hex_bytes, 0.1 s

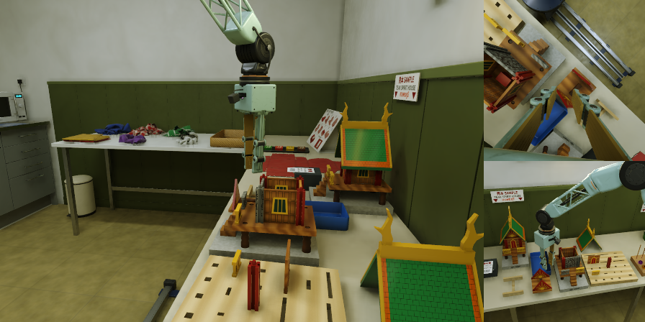R 36 232 940, 0 100 1, -43 -1 90, 40. Camera 427, 0 23 97, 100 0 0

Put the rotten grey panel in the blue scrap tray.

83C77D7AF8017FF723C59
